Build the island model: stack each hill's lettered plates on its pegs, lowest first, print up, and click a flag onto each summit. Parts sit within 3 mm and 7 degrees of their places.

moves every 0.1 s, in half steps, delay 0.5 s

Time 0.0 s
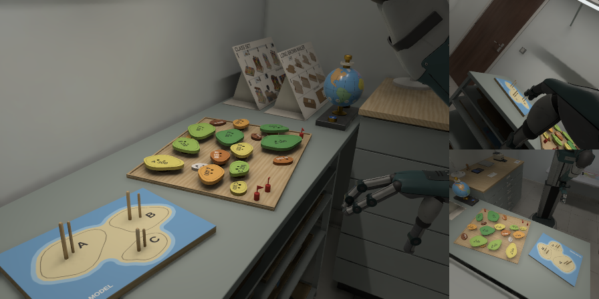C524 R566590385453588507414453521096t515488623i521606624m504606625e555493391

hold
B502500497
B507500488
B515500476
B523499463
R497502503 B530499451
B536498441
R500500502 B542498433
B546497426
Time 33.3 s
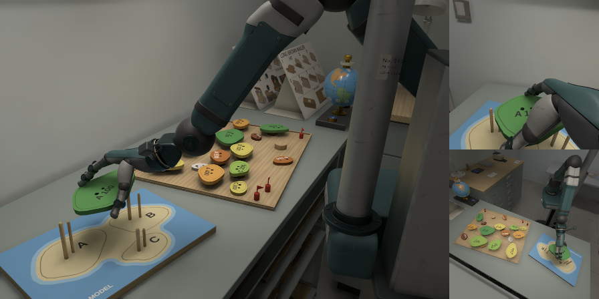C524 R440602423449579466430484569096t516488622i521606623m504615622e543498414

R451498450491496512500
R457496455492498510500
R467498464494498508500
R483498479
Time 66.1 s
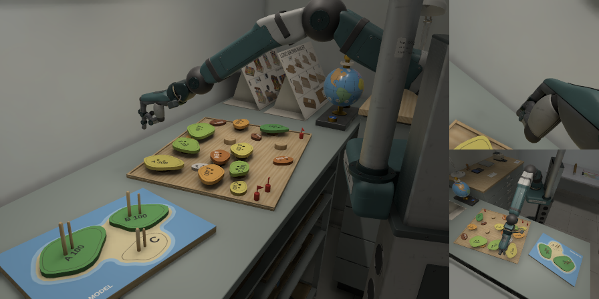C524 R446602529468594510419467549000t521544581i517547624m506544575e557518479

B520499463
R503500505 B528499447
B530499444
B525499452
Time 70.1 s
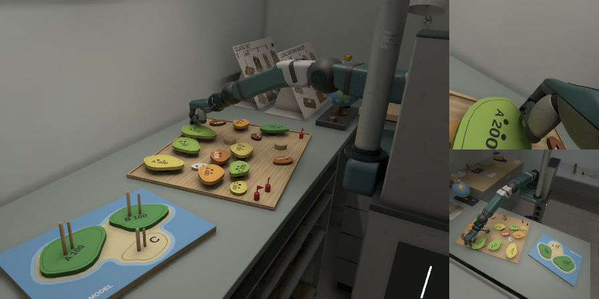C524 R474626594472594518437468570000t521544580i517547624m506544575e571557510

R490498455500494500500
R489500461
R493500477500496500500
hold
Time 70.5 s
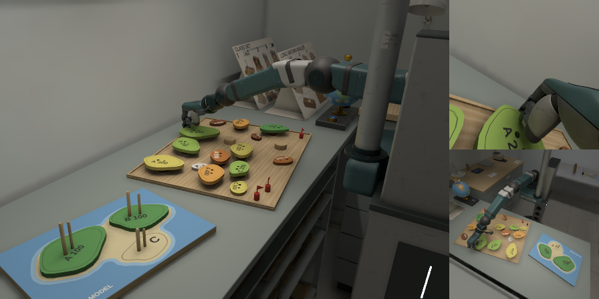C524 R468626586471594517434468567000t521544580i517547624m506544575e568556508

R501500498500500500500
hold
hold
R507468496496506507500
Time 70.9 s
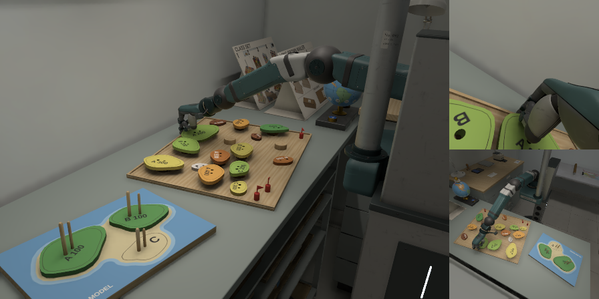C524 R466626578470594516431468565000t521544580i517547624m506544575e567548505

R519438492489514515500
R540424485476528530500
R558432476463538543500
R567438472457544553500
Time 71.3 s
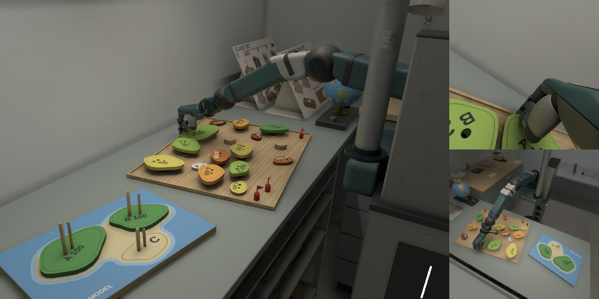C524 R466626577470594516431467565000t521544580i517547624m506544575e566547504

R565442471457542553500
R554454475463534545500
R539468483473524533500
R520484489484512518500
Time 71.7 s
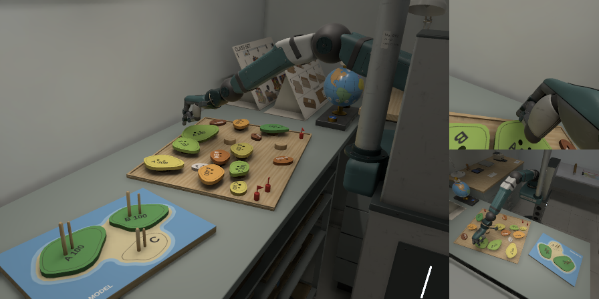C524 R471615575458590510446467577000t521544580i517547624m506544575e569535503

R507494494
hold
hold
R500500500500500500500i500502501
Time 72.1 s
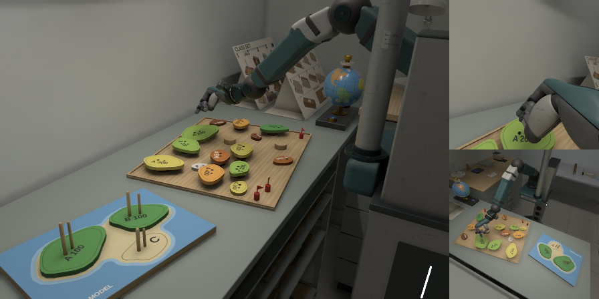C524 R482603570431573501478478595000t521544580i517547624m506544575e577516500

Rt499500508i498514503m500501504
Rt496487531i497542503m499512523
Rt496460541i501566492m498546539
Rt496430524i503563483m498577530
Rt496433500i505543481m499575509
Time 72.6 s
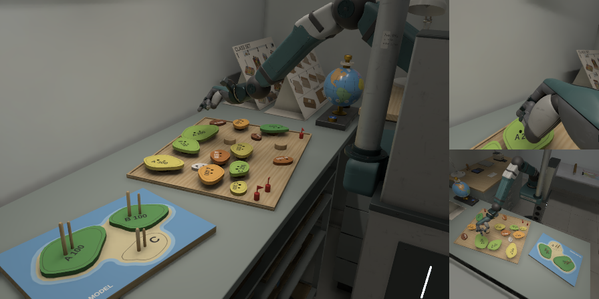C524 R484602569428569501483481597000t521544580i517547624m506544575e578513499

Rt498455485i504522486
Rt499481487i503509493
Rt501492493
hold
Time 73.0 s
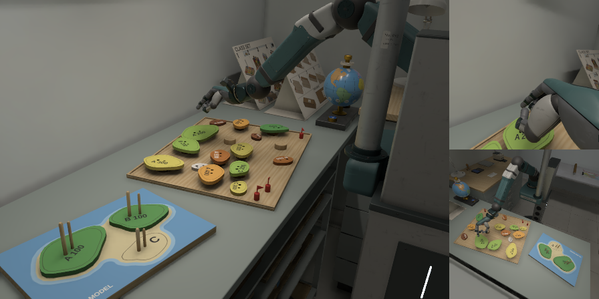C524 R484602569428569501483481597022t518533609i515585628m505556599e578513499

B499500497
Rt500500499 B496500485
B492500469
R502500501 B490500460
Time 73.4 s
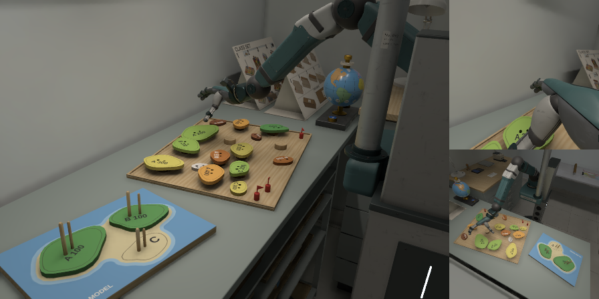C524 R484602569428569501483481597096t514466609i520629608m504629609e578513499

R502500501 B491500467
B495500484
R498498499
hold
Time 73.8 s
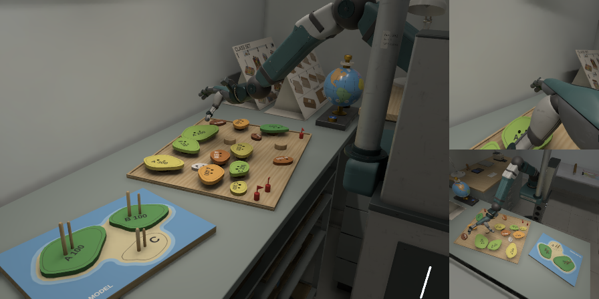C524 R485602570428569502484481597096t516464607i521630607m504630608e579513499

hold
R502500500
hold
hold
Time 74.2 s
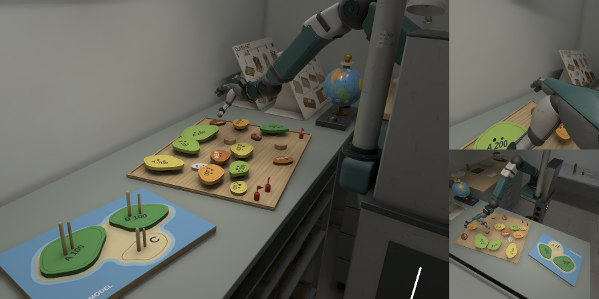C524 R496602580428569508493481598096t515464606i521630607m504630608e583514500

hold
hold
hold
hold
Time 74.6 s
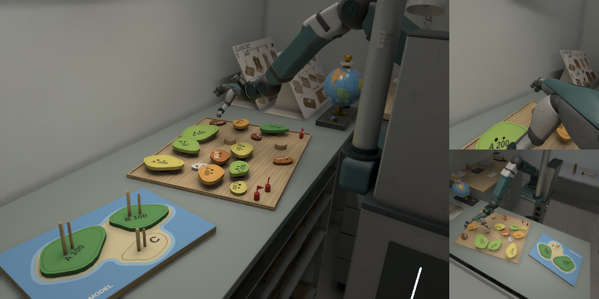C524 R495602579428569508493481598096t515464606i521630607m504630608e582513500

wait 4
R517494527502500489500
R534488558505500476500
R553484586506498466500
R563482604505496460500
R567480612505494458500
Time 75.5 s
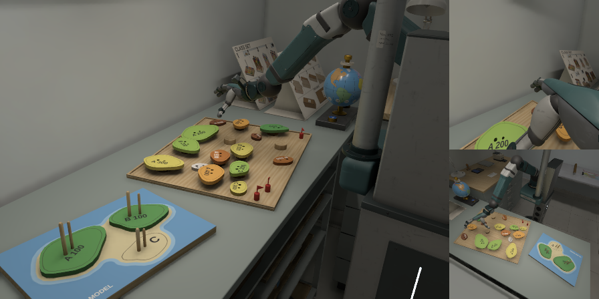C524 R496602579428569508493481598096t515464606i521630607m504630608e582513500

R566480608503492458500
R556484590503492467500
R542488568500494475500
R525494537501496485500
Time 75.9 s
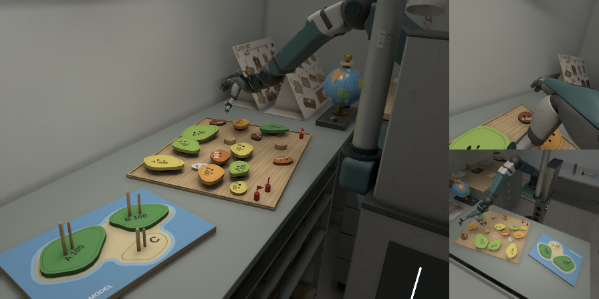C524 R503600592441580510488480597096t515464606i521630607m504630608e585514503

R511498514
hold
hold
B500500502
